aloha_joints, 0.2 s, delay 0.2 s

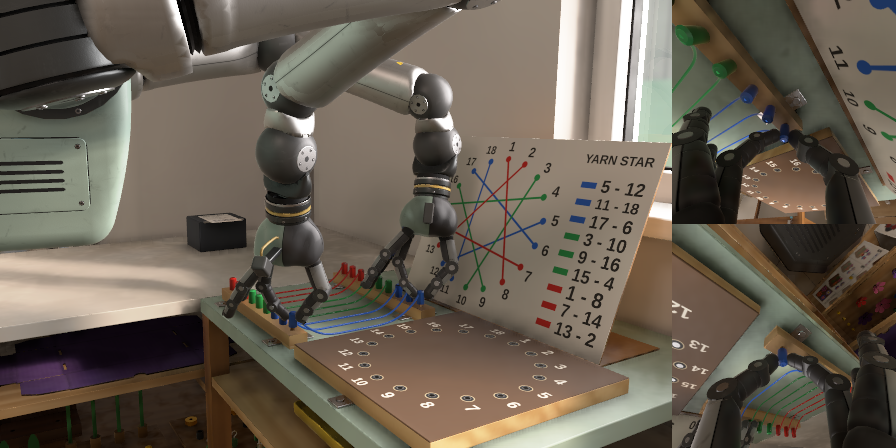R joints 105 7 -110 126 -57 -10 63, 350 69 48, 10 25 -96, -80 59 7, 7, tips 0 -15 144, 23 86 142, 0 10 146, -23 86 142. L joints 103 18 -121 75 -64 34 -64, 576 103 48, -20 -18 -96, 84 -55 -8, 7, tips 0 13 145, 23 -86 142, 0 -11 146, -23 -86 142. Torso joints 665. Base. Camera 98 -721 313, 37 91 -17, 93 -37 0
[1.801, 0.316, -2.107, 1.315, -1.118, 0.595, -1.109, 0.06, 0.000, 0.013, 0.145, 0.023, -0.086, 0.142, 0.000, -0.011, 0.146, -0.023, -0.086, 0.142, 1.829, 0.128, -1.916, 2.195, -0.987, -0.172, 1.093, 0.06, 0.000, -0.015, 0.144, 0.023, 0.086, 0.142, 0.000, 0.010, 0.146, -0.023, 0.086, 0.142, 0.665, 0.000, 0.000, 0.000]

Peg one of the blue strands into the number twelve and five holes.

[1.823, 0.320, -2.100, 1.325, -1.135, 0.608, -1.107, 0.00, 0.000, 0.003, 0.141, 0.023, -0.082, 0.144, 0.000, 0.004, 0.140, -0.023, -0.082, 0.144, 1.851, 0.137, -1.892, 2.208, -1.002, -0.145, 1.108, 0.00, 0.000, -0.005, 0.141, 0.023, 0.083, 0.143, 0.000, -0.004, 0.140, -0.023, 0.083, 0.143, 0.665, 0.000, 0.000, 0.000]
